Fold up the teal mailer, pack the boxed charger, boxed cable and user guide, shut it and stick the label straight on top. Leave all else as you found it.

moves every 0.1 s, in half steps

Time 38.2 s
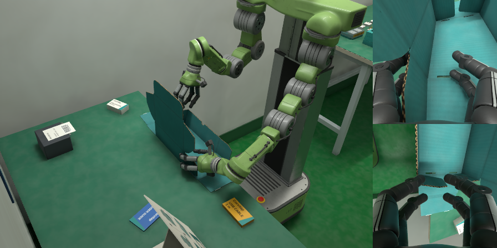C538 R498724577476594475423466446029t519478647i518522647m482522647r482479647e554712638 L504744513437539566577524559055t518535647i518464647m482465646r482535646e591716531

R467498485483580482500r500499500 Lm500499501
R466504483482586481500
R466504483480586482500 Lr500509502
R464504481480586482500e485486483
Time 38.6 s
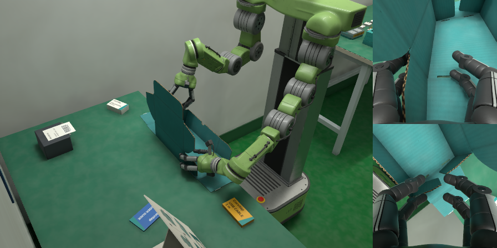C538 R492724574475594478403476507028t519478646i518522647m482522647r482478647e551706635 L504744513437539566577524559055t518535647i518464647m482464647r482535646e591716531

R464506481480586482500e482488481
R467506481480586482500
R467506481482586484500 Li500504499
R466506483482586484500
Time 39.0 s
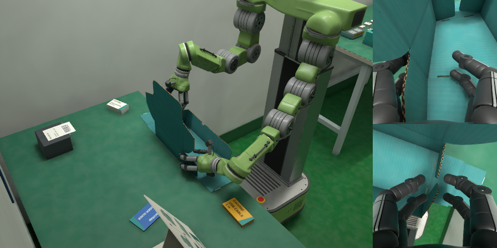C538 R485724570474595482426493567028t519478646i518522647m482522647r482478647e547702631 L504744513436539566577524559055t518535647i518464647m482464647r482536646e591716531

R472504484484570487500
R485502490490536493500
Lm500501499
R497502498500500500500
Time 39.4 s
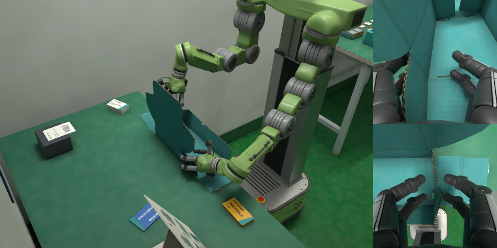C538 R482724569474595483444500583028t519478646i518522647m482522647r482478647e545699630 L504744513437540566577524559055t518535647i518464647m482465646r482536646e591715531

hold
hold
R495524504501500498500t500499500i500501500m500502500r500499500
R493548510502502497500
R495562508505502492500m500501500r500499500 Lm500499501r500508503
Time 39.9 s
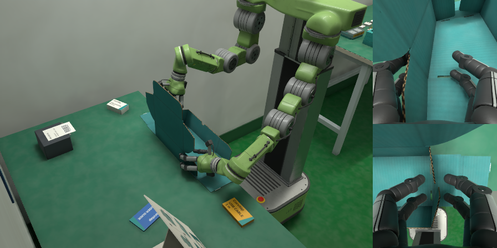C538 R482729570475595483445500583030t519477646i518523647m482523647r482477647e546701631 L504744513437539566577524559055t518535647i518464647m482465646r482536646e591715531

R495568504508500488500e494520498
R497570501509500487500e490518493
R500568500509500487500e490514493 Lr500508502
R498542499505500492500e495508497
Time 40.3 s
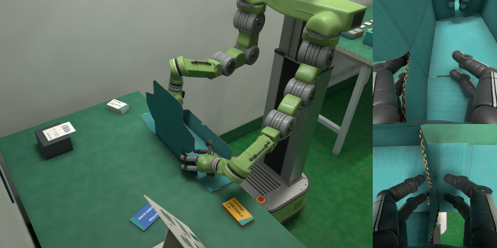C538 R482743571484598489445500583030t519477646i518523647m482523647r482477647e544704630 L504744513437540567577524559055t518535647i518464647m482464647r482536647e591716531

Re500504500
hold
Lm500501500
R498504496t500502500i500497500m500497500r500503500
R499504494t500504500i500495500m500494500r500505500
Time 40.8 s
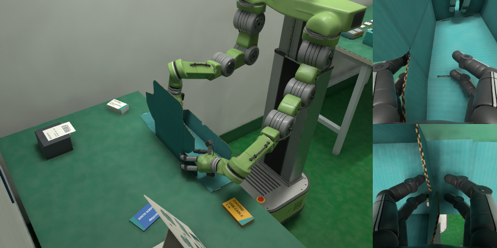C538 R482745572485598490445500583029t519477646i518523647m482523647r482477647e543705630 L504744513437540567577524559055t518535647i518464647m482464647r482536647e591716531

R501502491t500504500i500495500r500505500
R502502489t500504500i500495500m500494500r500505500
R503504488t500504500i500495500m500494500r500505500 Lm500500499
R502504489t500504500i500495500m500494500r500505500
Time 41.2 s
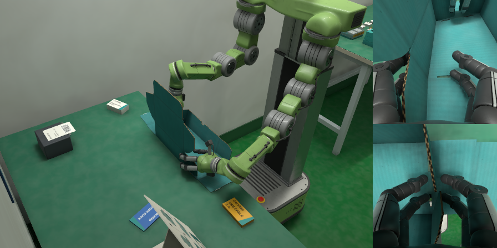C538 R483745570485598490445500583018t519483646i518517647m482516647r482483647e544704629 L504744513437540567577524559055t518535647i518464647m482465647r482536647e591716531

R502502489t500504500i500495500m500494500r500505500
R502504489t500504501i500495500m500494500r500505500
R503504488t500504501i500494500m500494500r500505500
R505504489t500505500i500494500m500494500r500505500
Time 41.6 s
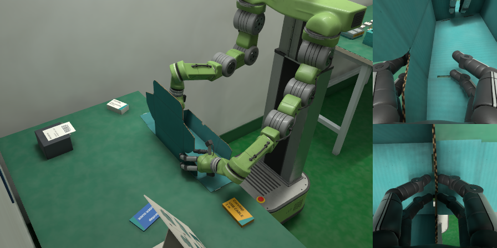C538 R484745568485598490445500583007t519488647i518511647m482510647r482489647e544704628 L504744513437540567577524559055t518535647i518464647m482465646r482536647e591716531

R504502491t500506500i500494500m500494500r500505500 Lm500500501
R502502489t500506500i500495500m500498499r500506500
R503504488t500502499i500495498m500494497r500504498
R503504488t500507496i500487493m500486493r500511494 Lr500508501
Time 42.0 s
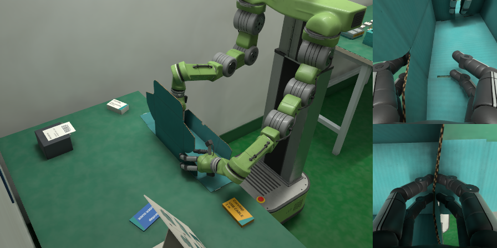C538 R486745566485598490445500583000t519492648i518508648m482508648r482492648e544704627 L504744513437540567577524559055t518535647i518465647m482464647r482536647e591716531

R502504489499500502500t500511493i500480489m500478489r500517490
R502506489492500512500t500514493i500479489m500477488r500519490
R503510492485500523500i500480489 Lr500508502
R504512493480500530500
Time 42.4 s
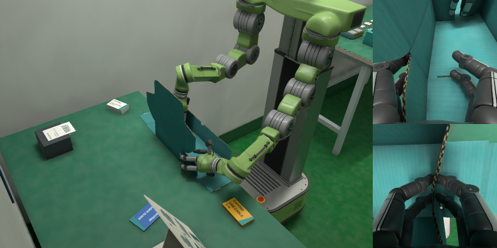C538 R486746565477596485445500584000t519493646i518507647m482507647r482493646e548708630 L504745513437539567577524559054t518535647i518465646m482464647r482536646e591716531

R503514495480500530500t499512494 Li500502500
R502518494484500525500
R501524496486500517500
R501534496492498509500 Li500501500r500509503
